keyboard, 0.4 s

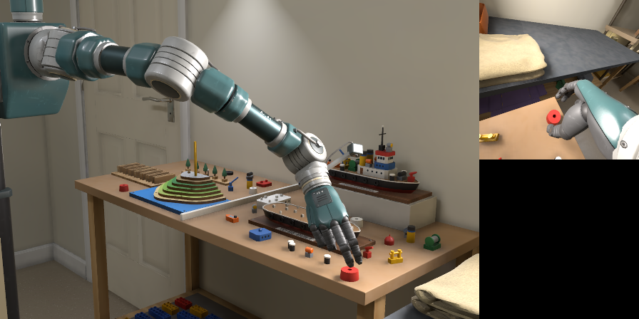R 218 423 1081, 38 93 -2, -4 -1 -100, 59, tips 15 10 124, 24 84 126, 7 84 126, -10 40 66, -21 39 59. Base. Camera 1279, 0 21 98, 100 0 0

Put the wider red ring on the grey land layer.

> a1 f3 x1 thumb 0 2 0 index 0 -2 0 middle 0 -2 0
